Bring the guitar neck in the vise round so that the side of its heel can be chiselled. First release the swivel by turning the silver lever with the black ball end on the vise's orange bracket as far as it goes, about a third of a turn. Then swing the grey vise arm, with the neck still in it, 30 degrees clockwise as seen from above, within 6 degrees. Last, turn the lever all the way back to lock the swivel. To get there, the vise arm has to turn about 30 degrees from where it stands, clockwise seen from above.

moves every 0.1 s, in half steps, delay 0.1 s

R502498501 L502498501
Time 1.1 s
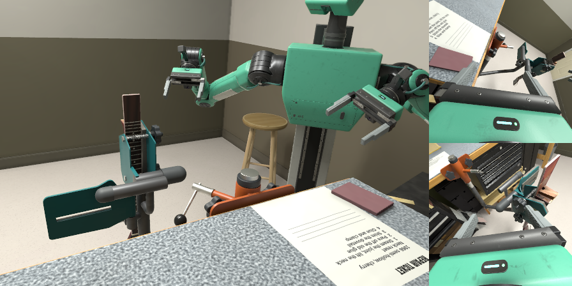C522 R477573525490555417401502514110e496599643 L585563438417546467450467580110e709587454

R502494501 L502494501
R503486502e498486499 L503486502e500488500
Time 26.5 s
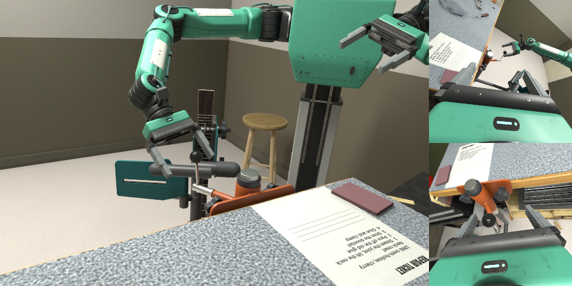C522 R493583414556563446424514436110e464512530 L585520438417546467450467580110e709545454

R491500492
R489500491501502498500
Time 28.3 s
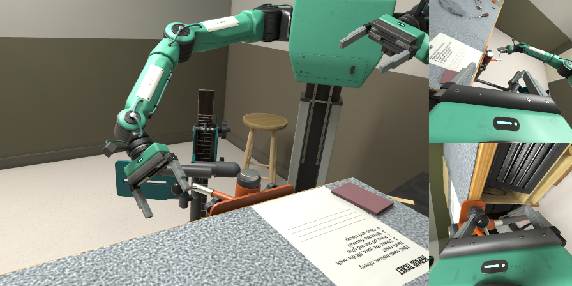C522 R481604403551560438431571511110e474526517 L585520438417546467450467580110e709545454

R501546513517524478500
R502546516516522479500
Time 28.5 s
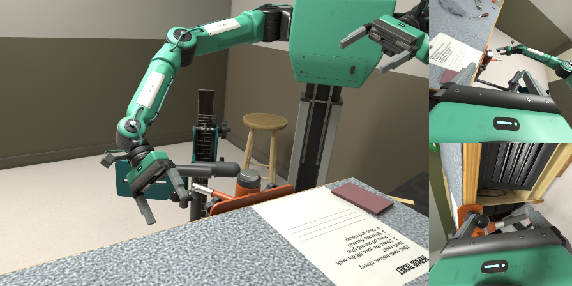C522 R481609403551559437439576523110e475529516 L585520438417546467450467580110e709545454

R506548520517522478500
R505548525517522478500
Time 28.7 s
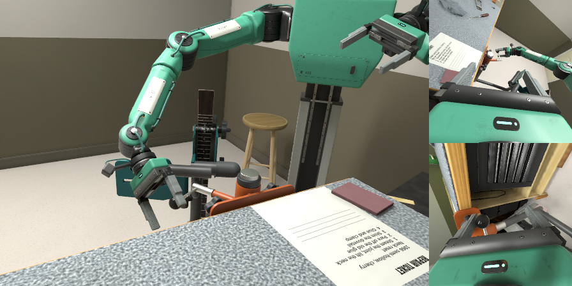C522 R481613404550559436449579533110e476532516 L586520438417546467450467580110e709545454

R506548530517522478500
R507548536519520479500
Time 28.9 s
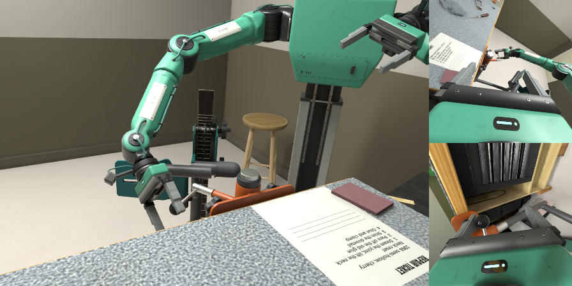C522 R483618405550558436460581542110e477535516 L586520438417545467450467580110e709545454

R510550540519520479500
R512552547519520479500
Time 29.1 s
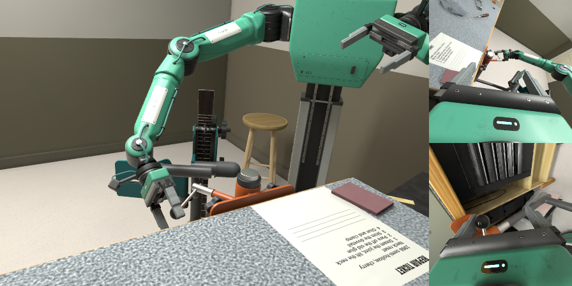C522 R484621407550557435472582550110e477536517 L586520437417545467450467580110e709545454

R512548551519518479500
R512546554518516481500
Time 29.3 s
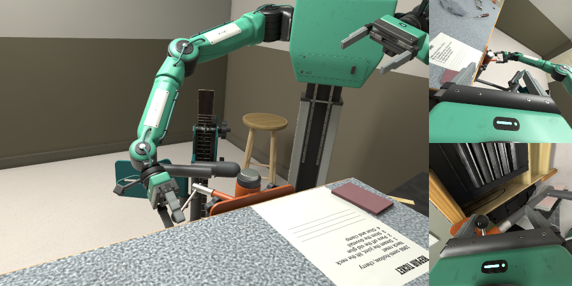C522 R487624408549557434484580558110e476537518 L586520437417545467450467580110e709545454

R510544554513512484500
R506540552509508489500
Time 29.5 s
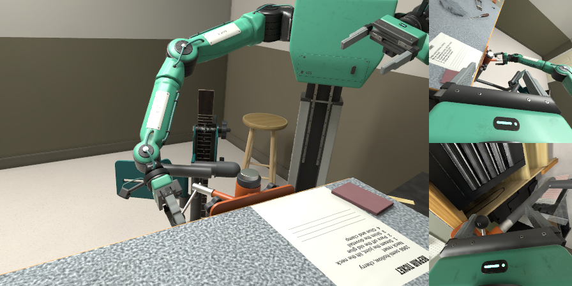C522 R489626410549557434496577564110e476538519 L586520437417545467450467580110e709545454

R501536549508502496500
L496496507
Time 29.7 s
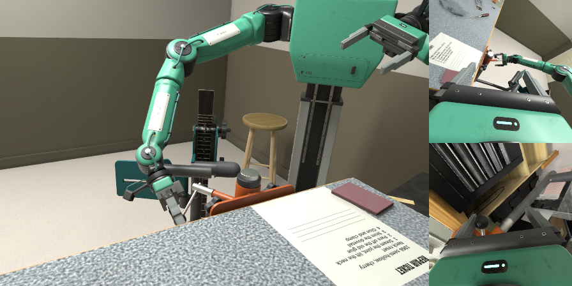C522 R490627411549556434503575566110e475538520 L586520437417545467450467580110e709545454

hold
hold
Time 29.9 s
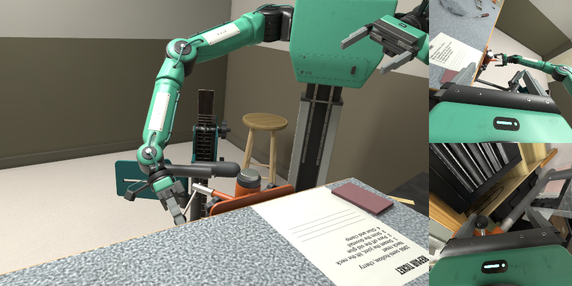C522 R490627411549557434504574567110e475538520 L586520437417545467450467580110e709545454

R496514528 L497496505
R496496517
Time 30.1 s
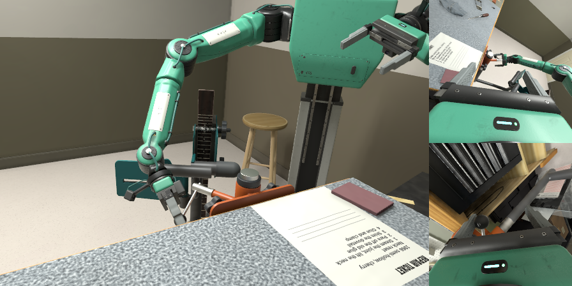C522 R490627411550557434504574567110e475538520 L586520437417545467450467580110e709545454

R491476511
R481452511e486468507
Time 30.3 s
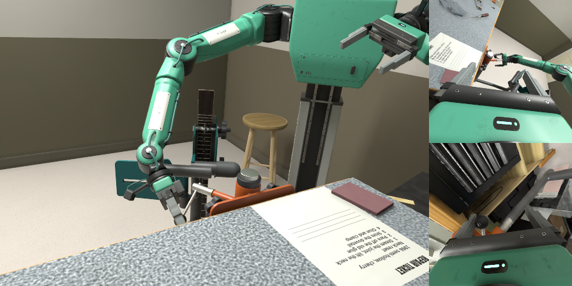C522 R490627411550558436503573568110e475537519 L585520437417546467450467580110e709545454

R471428519496498507500e471444522
R470420531497498512500e461430537
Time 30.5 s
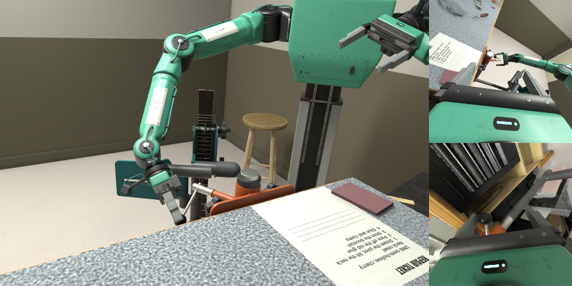C522 R487623413550558436503573568110e473533521 L585520438417546467450467580110e709545454

R470420535497498512500e464428536
R476428532497498512500e474432533 L502500501
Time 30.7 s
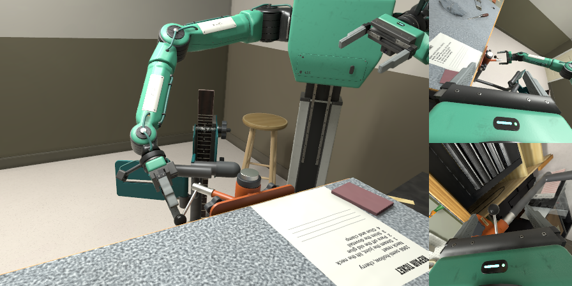C522 R483614416547560435499574567110e468524526 L585520438418546467449467580110e709545455

R482440524499498509500e482448527 L501500503
R486458517501498506500e490472519 L499500504
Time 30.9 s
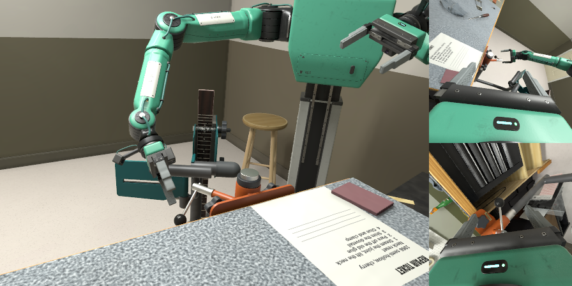C522 R481606420545561435495575566110e464516530 L586520437418546467449467580110e710545455

R493478510501500503500
R499490504499500502500 L501498503
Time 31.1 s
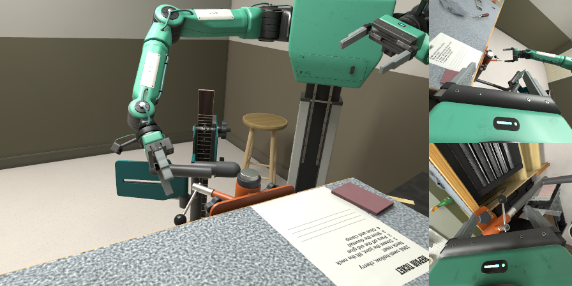C522 R479602421544562435492574566110e463512533 L585520438417546467450467580110e709545455

hold
hold
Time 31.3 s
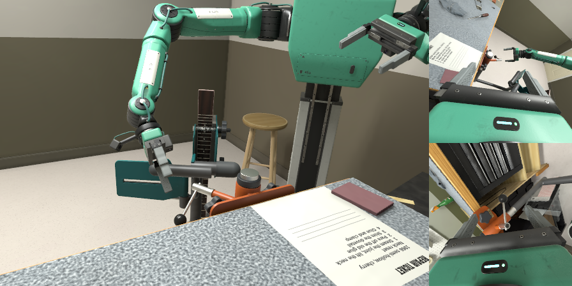C522 R479601422543562435492574566110e462512534 L585520438417546467450467580110e709545455

hold
hold
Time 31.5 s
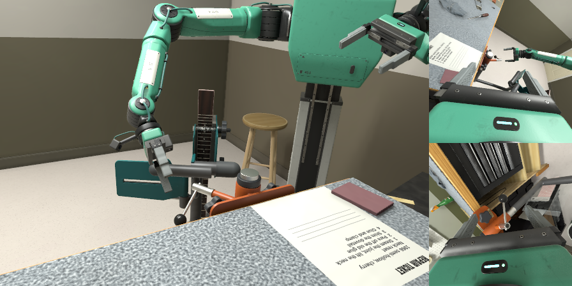C522 R479601422543562435492575566110e462512534 L585520438417546467450467580110e709545455

hold
hold
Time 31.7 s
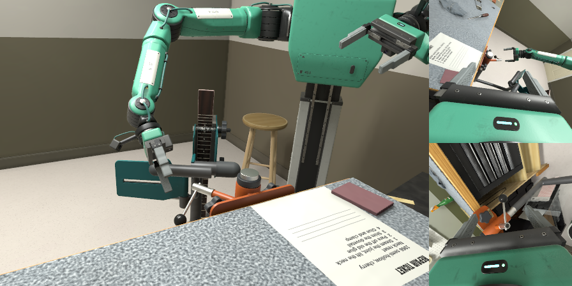C522 R479601422543562435492575566110e462512534 L585520438417546467450467580110e709545454

R502498501
hold
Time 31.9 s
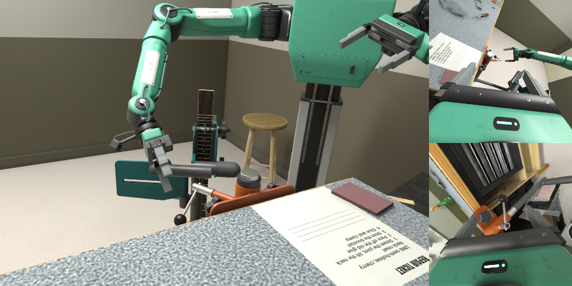C522 R479601422543562435492575566110e462512534 L585520438417546467450467580110e709545454

hold
hold
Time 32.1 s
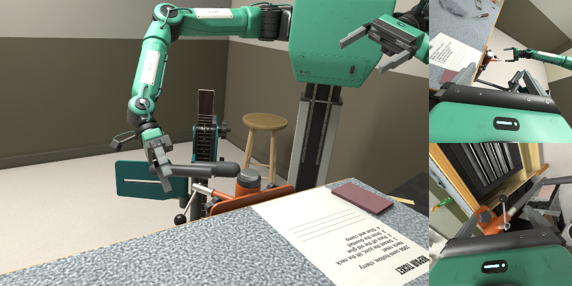C522 R479601422543562435492575566110e462512534 L585520438417546467450467580110e709545455

done
